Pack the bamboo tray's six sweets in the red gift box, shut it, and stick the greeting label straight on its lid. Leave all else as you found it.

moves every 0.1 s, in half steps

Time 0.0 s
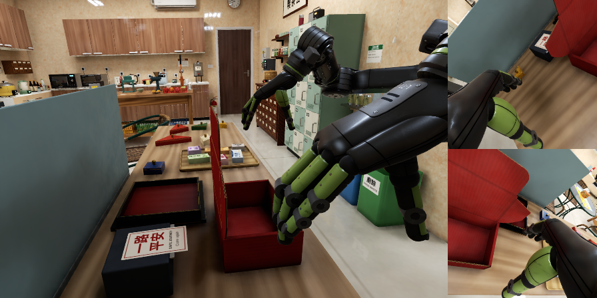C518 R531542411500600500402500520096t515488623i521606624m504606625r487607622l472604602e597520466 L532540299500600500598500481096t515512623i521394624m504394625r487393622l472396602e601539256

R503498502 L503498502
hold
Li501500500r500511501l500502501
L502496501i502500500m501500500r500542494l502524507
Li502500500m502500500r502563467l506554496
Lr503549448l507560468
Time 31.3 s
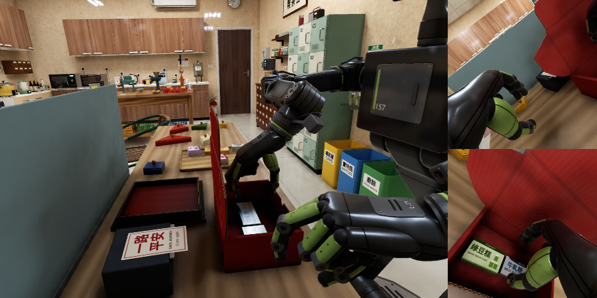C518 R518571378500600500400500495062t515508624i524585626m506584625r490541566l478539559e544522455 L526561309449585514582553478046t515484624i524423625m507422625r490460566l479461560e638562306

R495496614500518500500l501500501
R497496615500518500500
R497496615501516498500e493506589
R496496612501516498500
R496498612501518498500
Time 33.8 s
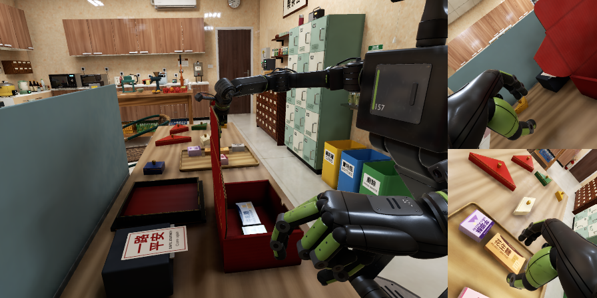C518 R493575521501600500476501597061t515509624i524585626m506584625r490541566l479539559e565521534 L526560310449585514582553478046t515484624i524423625m507422625r490460566l479461560e638562306

R487532553502534501500
R495538527502526501500
R499530509502516501500
hold
R503500499
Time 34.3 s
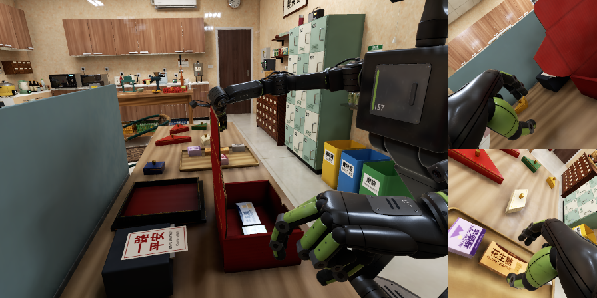C518 R491582526500600500493500600061t515509624i524585626m506584625r490541566l479539559e563524531 L526561310449585514582553478046t515484624i524423625m507422625r490460566l479461560e638562306

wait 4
R501498498
hold
R501496498
hold
hold
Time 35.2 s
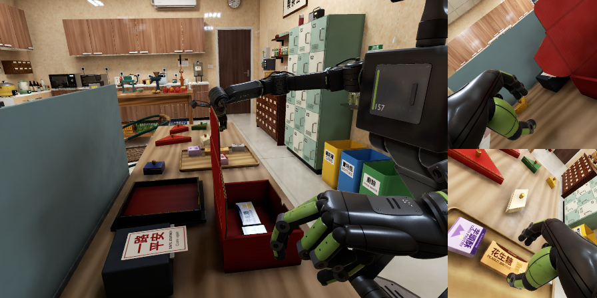C518 R491582526500600500493500600061t515509624i524585626m506584625r490541566l479539559e563524531 L526561310449585514582553478046t515484624i524423625m507422625r490460566l479461560e638562306

R507518500500502500500
R510536499
R509548501500502500500
R506550501
R504548500
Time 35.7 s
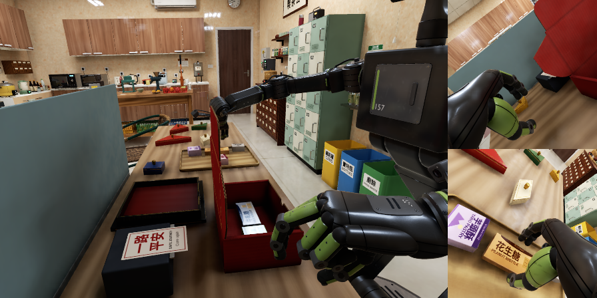C518 R493593526500600500494500600061t515509624i524585626m506584625r490541566l479539559e563528531 L526561310449585514582553478046t515484624i524423625m507422625r490460566l479461560e638562306

R503536499
R502518501
hold
hold
R502502501
Rt500505500i500496500m500495500
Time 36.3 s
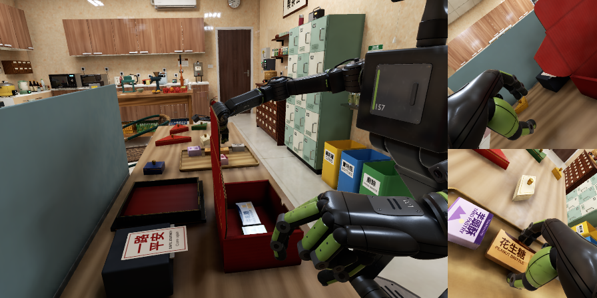C518 R493596526500600501494499600060t515509624i524585626m506584625r490541566l479539559e562530530 L526561310449585514582553478046t515484624i524423625m507422625r490460566l479461560e638562306

hold
Rt500505500i500496500m500495500
Rt500504500i500495500m500495500
Rt500504500m500495500
Rt500504500i500495500m500495500
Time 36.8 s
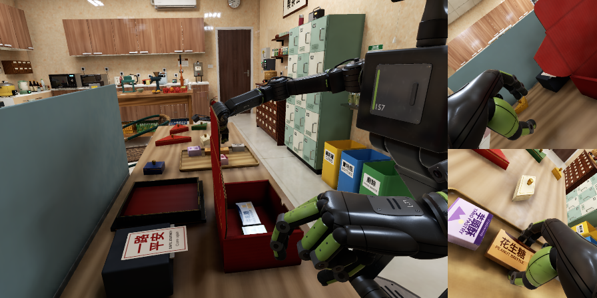C518 R493596526500600501494499600051t515513625i524582626m506577625r490541566l479539559e562530530 L526561310449585514582553478046t515484624i524423625m507422625r490460566l479461560e638562306

Rt500499500i500495500m500501500
Ri500495500m500501500
Ri500495500
Ri500494500
hold
Ri499494500
Ri499494500
Ri499493499
Ri500493499
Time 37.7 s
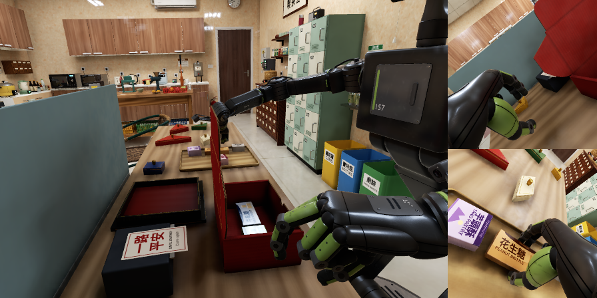C518 R493596526500600501495499600049t515512625i524575626m506577625r490541566l479539559e562530530 L526561310449585514582553478046t515484624i524423625m507422625r490460566l479461560e638562306

Rt500501500i500498499
Rt500506500i500497500m500498500r500500499
Rt500510499i499495499m500496499r500500497l500500497
R503500499
R503482499t500509499i499493499m500496499r500500497
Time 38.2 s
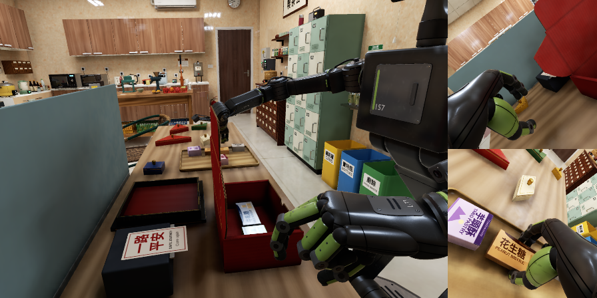C518 R493596526500600501494499600046t515515624i524575625m506576625r490541563l479539557e562530530 L526561310449585514582553478046t515484624i524423625m507422625r490460566l479461560e638562306

R503456499498498499500r500500497l501501498
R503426499497492501500l501501498
R505410496499482502500t501509499r500500497l500501498
R509412482500472500500
R512424465500466500500r500501497l500500498
